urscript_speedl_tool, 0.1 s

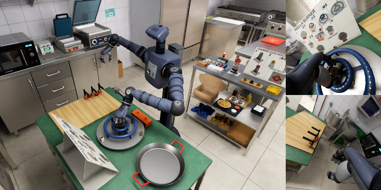R -319 721 1520, 0 100 0, -86 0 -50, 36, tips 15 22 124, 21 72 125, 4 73 126, -13 73 122, -28 75 110. L -139 861 873, 0 100 1, 56 0 83, 36, tips 15 -21 124, 24 -72 125, 6 -72 125, -9 -40 66, -21 -39 59. Base. Camera 1819, 1 59 81, 100 -2 0

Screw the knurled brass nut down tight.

speedl(in_tool([0.000, 0.000, 0.000, 0.00, 0.00, 0.00]), a=5) # right
rq_move(160) # right
set_thumb([0.000, 0.000, 0.000]) # right
set_index([0.000, 0.000, 0.000]) # right
set_middle([0.000, 0.000, 0.000]) # right
set_ring([0.000, 0.000, 0.000]) # right
set_little([0.000, 0.000, 0.000]) # right
speedl(in_tool([0.002, 0.004, -0.002, 0.05, 0.02, -0.76]), a=5) # left
rq_move(175) # left
set_thumb([-0.002, -0.053, 0.000]) # left
set_index([0.000, 0.038, 0.001]) # left
set_middle([0.002, 0.046, 0.000]) # left
set_ring([0.000, 0.000, 0.000]) # left
set_little([0.000, 0.000, 0.000]) # left
set_base([0.000, 0.000, 0.00])
